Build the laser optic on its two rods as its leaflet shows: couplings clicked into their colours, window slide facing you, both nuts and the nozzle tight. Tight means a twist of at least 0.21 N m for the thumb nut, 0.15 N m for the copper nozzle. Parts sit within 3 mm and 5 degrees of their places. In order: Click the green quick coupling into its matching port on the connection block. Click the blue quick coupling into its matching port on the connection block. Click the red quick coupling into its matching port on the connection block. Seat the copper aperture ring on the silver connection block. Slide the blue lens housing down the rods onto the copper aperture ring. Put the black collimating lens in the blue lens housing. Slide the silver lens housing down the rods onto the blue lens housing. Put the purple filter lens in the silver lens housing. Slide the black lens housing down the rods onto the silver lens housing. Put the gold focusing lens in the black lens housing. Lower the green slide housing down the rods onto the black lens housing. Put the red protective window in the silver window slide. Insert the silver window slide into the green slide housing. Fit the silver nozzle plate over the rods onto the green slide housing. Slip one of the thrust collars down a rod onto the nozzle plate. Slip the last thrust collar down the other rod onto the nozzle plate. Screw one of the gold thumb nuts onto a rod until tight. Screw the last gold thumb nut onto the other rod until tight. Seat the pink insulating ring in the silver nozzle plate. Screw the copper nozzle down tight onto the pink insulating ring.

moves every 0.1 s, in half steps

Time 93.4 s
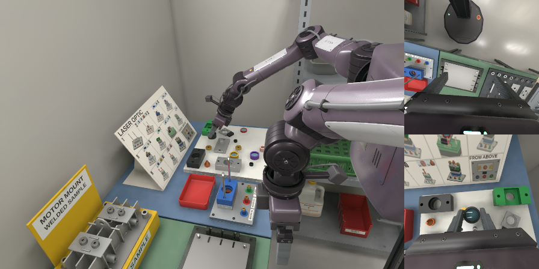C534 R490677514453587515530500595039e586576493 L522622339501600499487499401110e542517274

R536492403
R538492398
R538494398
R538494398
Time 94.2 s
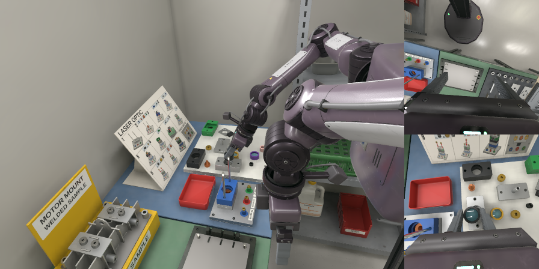C534 R506675471452587516531500595039e596575494 L522622339501600499487499401110e542517274

R538492398e470500500
R538494398
R532492398
R532496398
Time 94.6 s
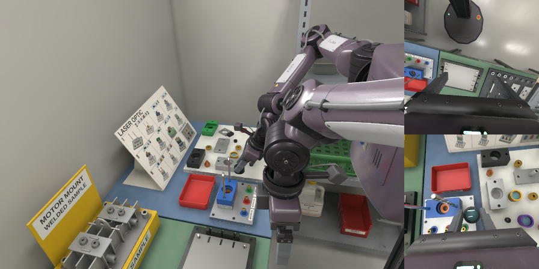C534 R514674449452587515530500595039e588576493 L522622339500600499487499401110e541517274

R515494407
R496494419e390512471
R475500441
R458504466
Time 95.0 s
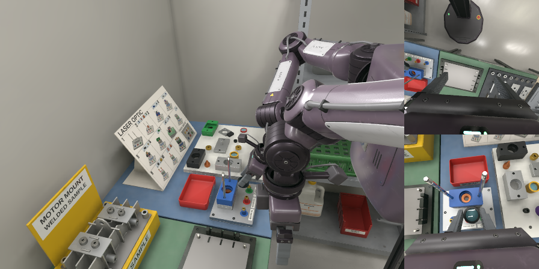C534 R513673432452587515530500595039e568579488 L522622339500600499487499401110e542517274

R449510490
R446512507
R458510513
R471506511
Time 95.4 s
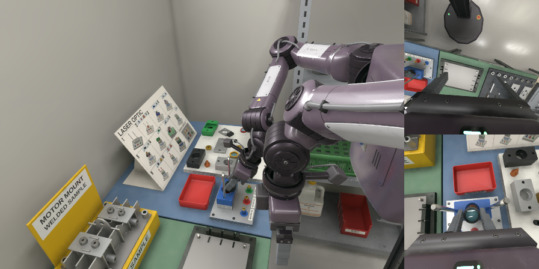C534 R503675431453587516531500595039e561580485 L522622339500600499487500401110e542517274

R485500505
R496498499
hold
hold
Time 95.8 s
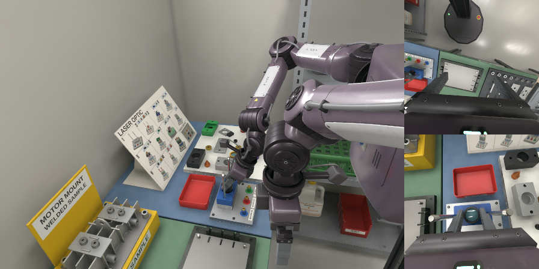C534 R500676432453587515530500595039e561580485 L522622339500600499487500401110e542517274

hold
hold
hold
R501498501
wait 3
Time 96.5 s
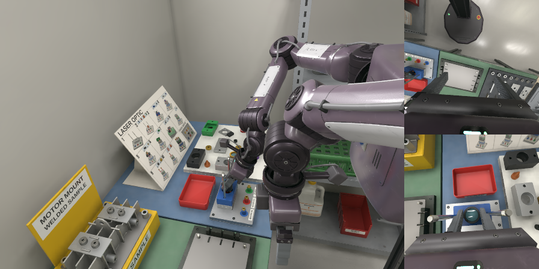C534 R500676433453587515530500595039e561580485 L522622339501600499487500401110e542517274

R504504498
R504508498
R503510500
R503512500
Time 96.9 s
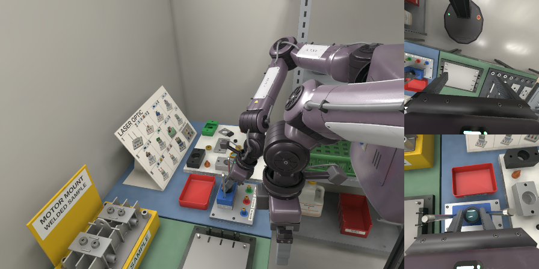C534 R500678433452587515530500595039e561581485 L522622339500600499487500401110e542517274

R504512498
R504512498
hold
R501502499
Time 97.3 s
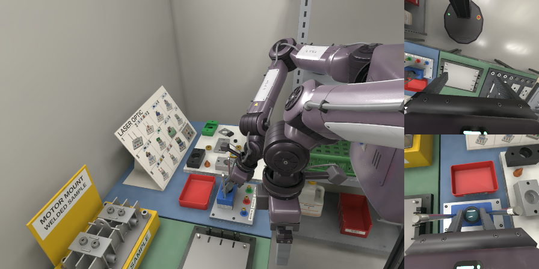C534 R500680433452587515530500595039e561582484 L522622339501600499487500401110e542517274

hold
hold
R501500499500500500510
R501500499500500500506
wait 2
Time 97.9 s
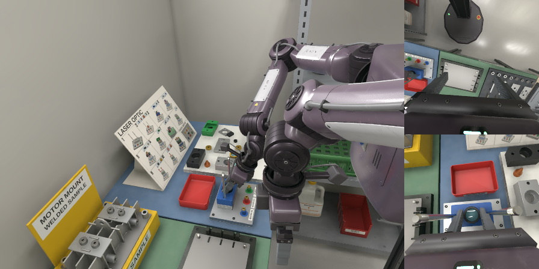C534 R500680433452587515530500595041e561582484 L522622339500600499487500401110e542517274

hold
hold
hold
hold
R520490494
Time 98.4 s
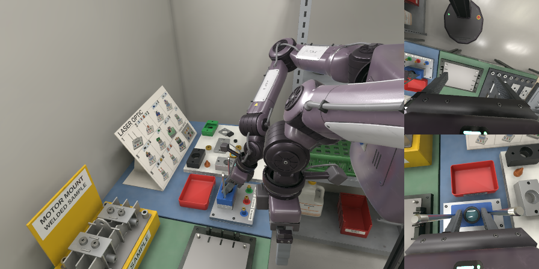C534 R500681433453587515530500595045e561582484 L522622339501600499487500401110e542517274

R536484487e504492504
R552480485500498500500
R559480487500494500540
R547486503500482500540
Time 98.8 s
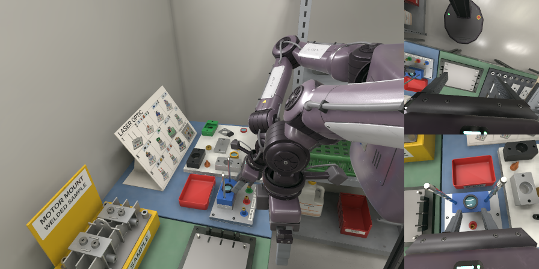C534 R510677430452587514528500596045e565580487 L522622339501600500487500401110e542517274

R525494520500470500540
R505502535500458500540
R492504544500452500540
R486504550499448501540
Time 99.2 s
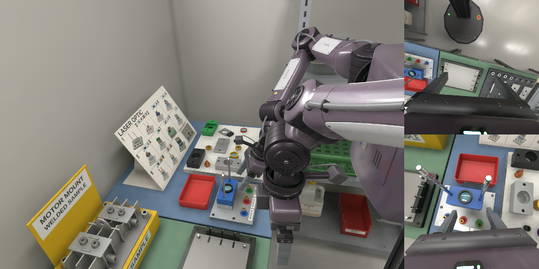C534 R512677437451587500500500600076e584577493 L522622339500600499487500401110e542517274

R488506551499446501534
R489506553500444500500
R489506553500444500500
R491506554500446500500
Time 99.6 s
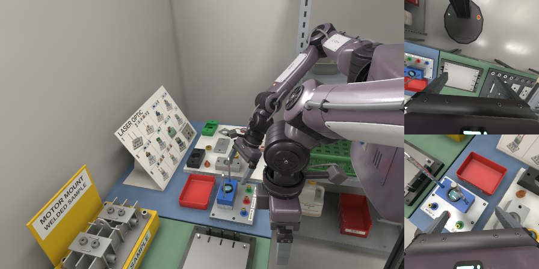C534 R509679449455587480459500591110e595575494 L522622339500600499487500401110e542517274

R492506553500446500500
R492506553500446500500
R492506553500446500500
R493506551500446500500
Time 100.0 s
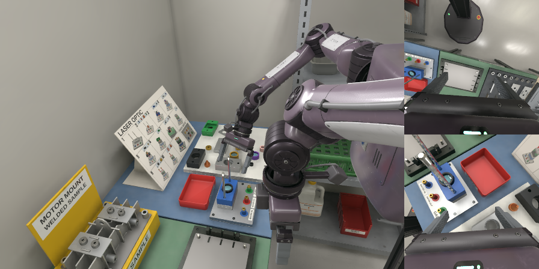C534 R507680461467587463426500567110e591575494 L522622339500600499487499401110e542517274

R493506551500446500500
R495504547500452500500
R496504540500460500500
R498502528501470501500
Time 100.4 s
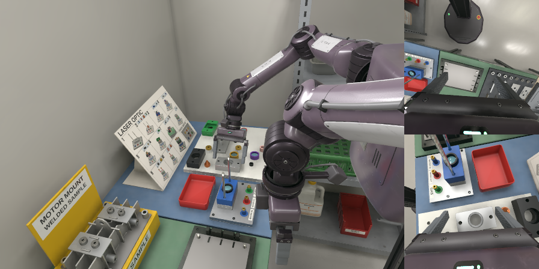C534 R505682472482586453407500537110e579575492 L522622339500600499487499401110e542517274

R499500518501480501500
R500498508
hold
hold
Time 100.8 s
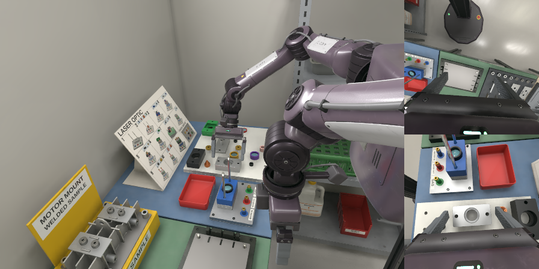C534 R505682475486586452404500528110e576575491 L522622339500600499487500401110e542517274

hold
hold
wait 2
R504510496
R506524497
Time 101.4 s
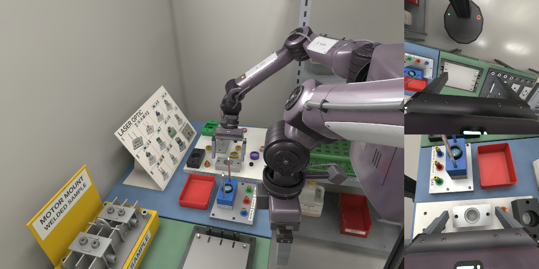C534 R505683475486587452404500528110e575575491 L522622339500600499487499401110e542517274

R504534498
R503536497
R501530496
R501522499
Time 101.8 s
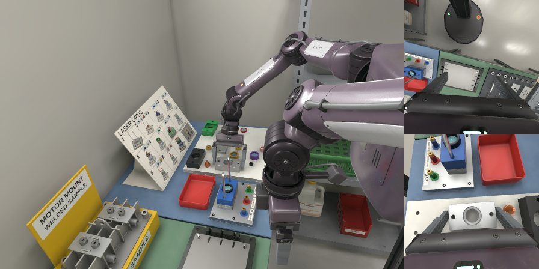C534 R505692475486587452404500528110e572579490 L522622339501600499487499401110e542517274

hold
hold
R501498499
R501498499500500500460
R501498499500500500460
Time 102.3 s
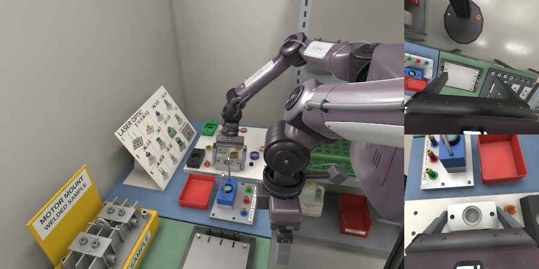C534 R505693475486586452404500528110e572580489 L522622339500600499487500401110e542517274

R501498499500500500460
hold
hold
R503498497500500500460
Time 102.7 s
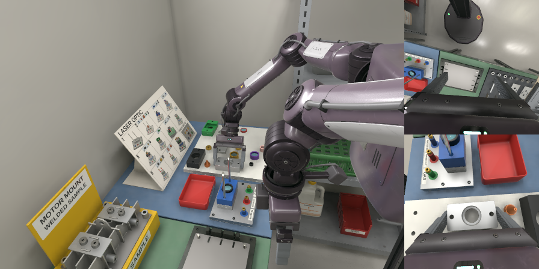C534 R505693475486586452404500528104e572580489 L522622339500600499487499401110e542517274

R503498497500500500490
R503498497500500500490
R503498497500500500490
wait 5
R501480499
R501462499
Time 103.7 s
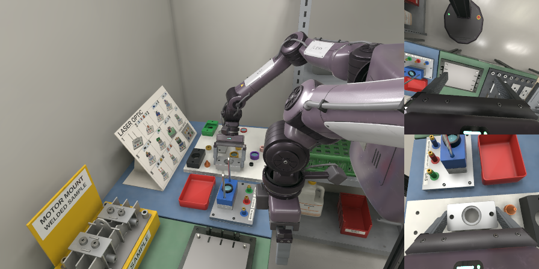C534 R506690475486586452404500528104e572579490 L521622339501600499487499401110e542517274

R501444496501502501500
R505436491500506500500
R508442486500512500500
R511456480500518500500
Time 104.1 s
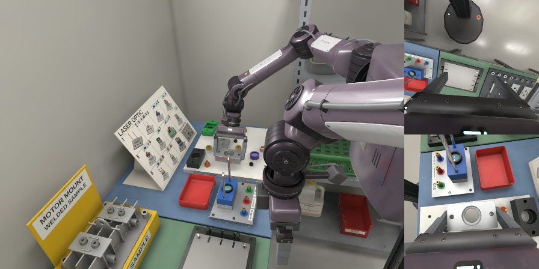C534 R507679473483587454406500535104e580574492 L522622339500600499487500401110e542517274

R515468473500526500500
R516470468500530500500
R519468465500532500500
R519466463499534501500
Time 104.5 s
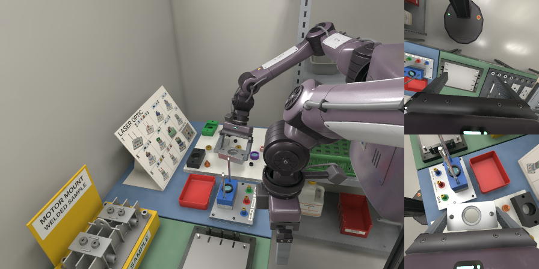C534 R510673466472587459417500556104e594574494 L522622339501600499487499401110e542517274

R520466464499536501500
R519466465499536501500
R520466464499534499500
R520466464500534500500
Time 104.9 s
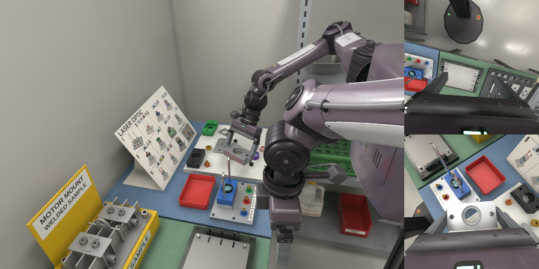C534 R514666459462587468435500576104e606574493 L522622339501600499487499401110e542517274

R520468464500534500500
R520468464499536501500e536508490
R516468465499536501500e529508492
R512470464500534500500e511506497
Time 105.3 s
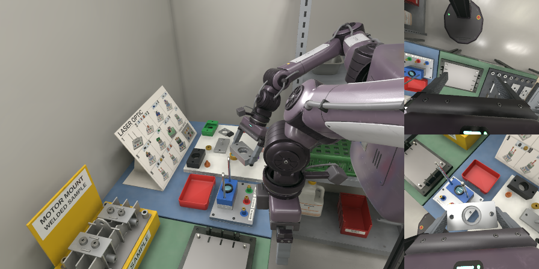C534 R517660452454586479459500591104e615576491 L522622339500600499487499401110e542517274

R507472463500534500500
R503474462500534500500
R497476462500534500500
R493478461500536500500
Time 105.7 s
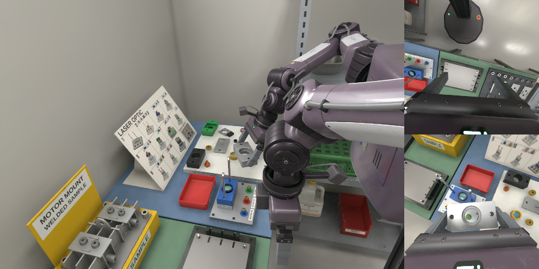C534 R517655444451587492484500599104e612575492 L522622339500600499487499401110e542518274

R489478459499536499500
R483478460500534500500
R480480460500534500500
R480480460500536500500e357468487
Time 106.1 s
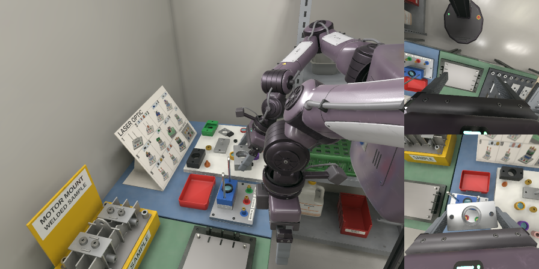C534 R513651436450587505510501599104e590572494 L522622339500600499487499401110e542518274

R482480464500532500500e360462474
R485484469500528500500
R491488478500520500500
R497490486501512501500
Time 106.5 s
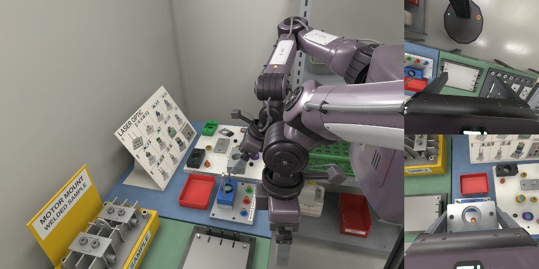C534 R509648430452587514528500596104e566565487 L521622339501600499487500401110e542518274

R501492493501506501500
hold
hold
hold
hold
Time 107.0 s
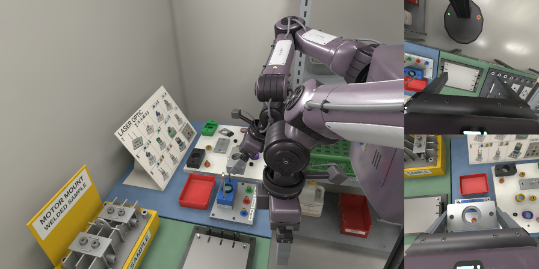C534 R509648429452587515530500596104e563564486 L522622339500600499487500401110e542518274

hold
R486498503
R469498510
R461498513
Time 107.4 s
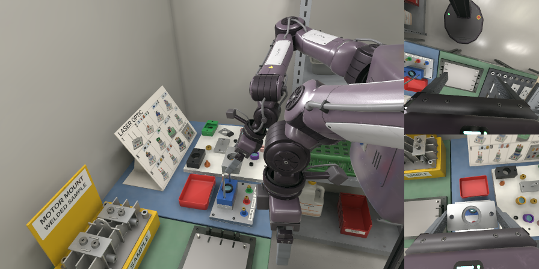C534 R505648431452587515530500596104e563565486 L522622339500600499487500401110e542518274

R461500513
R473506508
R487512502
R499514499
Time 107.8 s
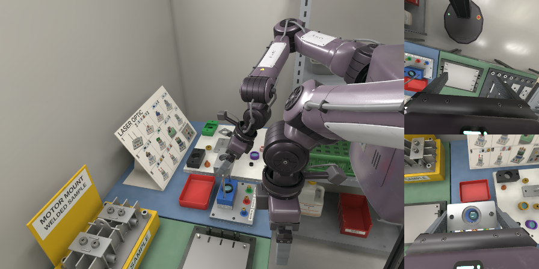C534 R499651433452587515530500595104e563566486 L522622339501600499487499401110e542518274

R503516497
R504524498
R501538499
R501550499
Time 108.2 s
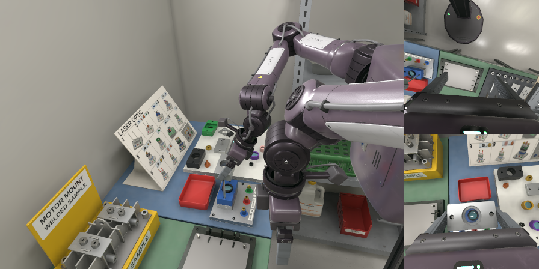C534 R499657433452587515530500595104e562569485 L522622339500600499487500401110e542518274

R501558499e489520498
R501560499e487520496
R503560497e488524492
R503558497e488524489
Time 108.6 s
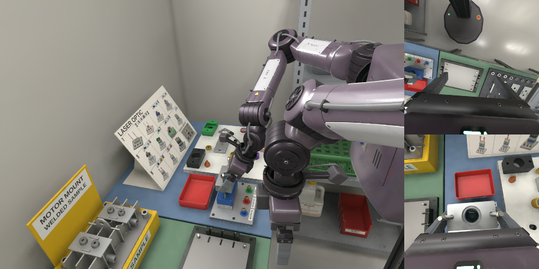C534 R499673433452587515530500595104e559574484 L522622339500600499487499401110e542517274

R501550499
R501536499
R503520497
R503508497
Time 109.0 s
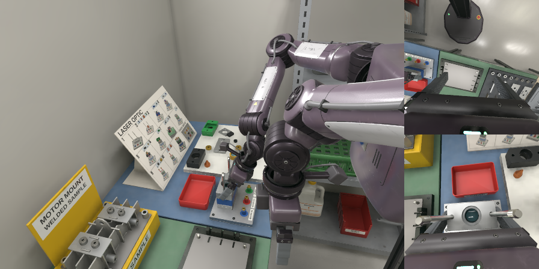C534 R499680433452586515530500595104e558578483 L522622339500600499487499401110e542517274

hold
R501498499
hold
R501500499499500499510
hold
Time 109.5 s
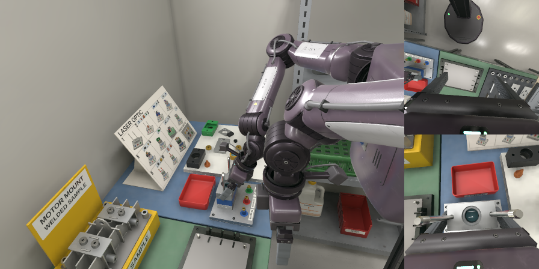C534 R499680433452587515530500595104e558578483 L522622339500600499487500401110e542517274

hold
R501500499500500500500
hold
hold
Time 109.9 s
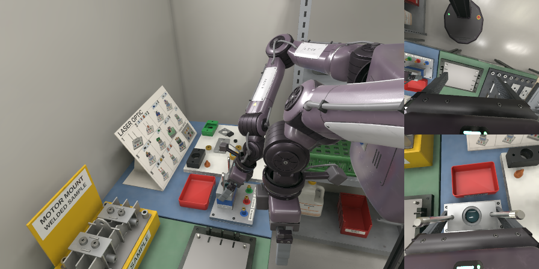C534 R499680433452587515530500595110e558578483 L521622339501600499487500401110e542517274

hold
hold
hold
R515490492
R531480488
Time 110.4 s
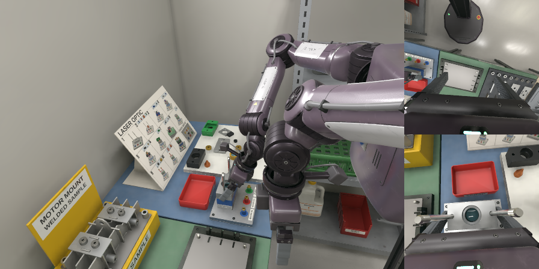C534 R500680432452587515530500595110e558578483 L522622339501600499487500401110e542517274

R546472486
R555468485
R552470494
R546476507500500500460
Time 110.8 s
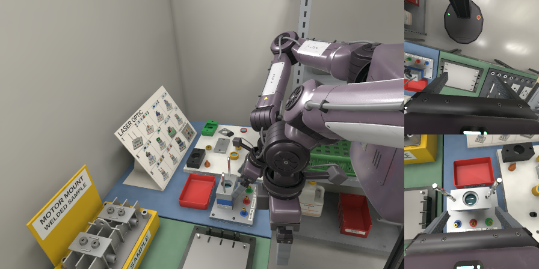C534 R511673430452587515530500595110e563577486 L522622339500600499487500401110e542517274

R536490528500500500460
R527500550500500500460
R528508570e624506531
R531514584e642506523
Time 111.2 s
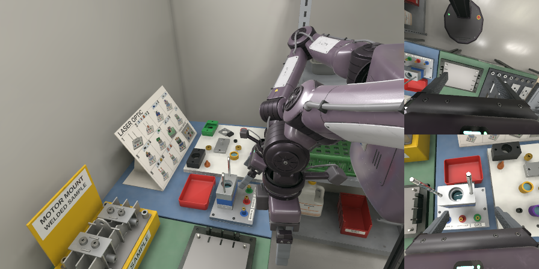C534 R517673440453587515530500595100e582576493 L521622339501600500487500401110e542517274

R534516595500500500460
R533516597500500500466
R533516594
R533518594
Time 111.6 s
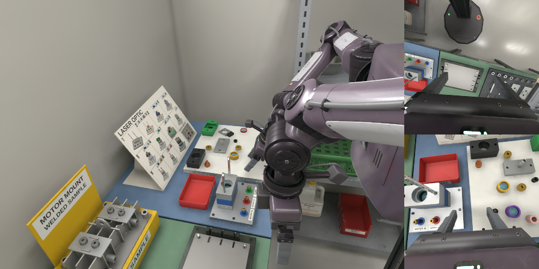C534 R525677461453587515530500595069e609574493 L522622339500600499487500401110e542517274

R531516592
R533516591e556492484
R531514581e542496487
R525512567e527498492
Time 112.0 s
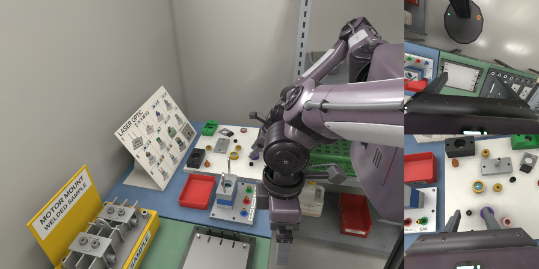C534 R531681481453587515530500595052e621572490 L522622339501600499487499401110e542517274

R519508547
R511504529
R506500514
hold
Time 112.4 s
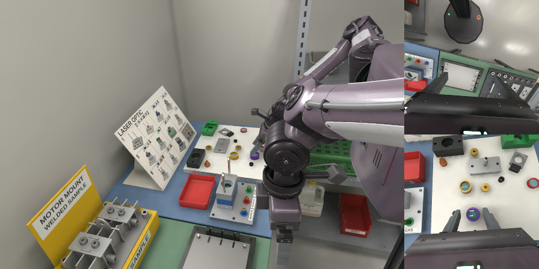C534 R534682489453587515530500595052e624571489 L522622339501600499487499401110e542518274

R503498497
hold
hold
hold
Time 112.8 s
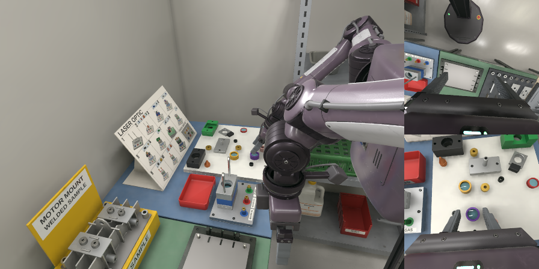C534 R534682489453587515530500595052e624571489 L522622339500600499487500401110e542518274

R500508500501500501500
R500518500
R500526500e465500511
R500528500e464500513
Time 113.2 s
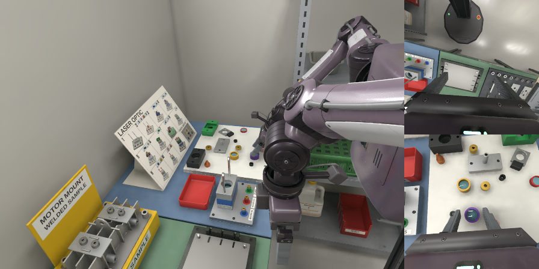C534 R534687490452587515530500595052e620571490 L522622339500600499487499401110e542517274

R500524497e469504510
R503516497e479504508
R503506497
hold
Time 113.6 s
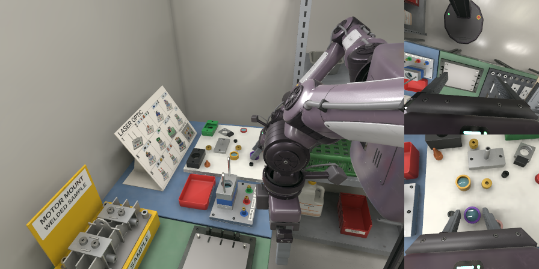C534 R534690490452587515530500595052e615572491 L522622339500600499487499401110e541517274

hold
R501498499500500500460
R501498499500500500460
R501498499500500500460
R501498499500500500460
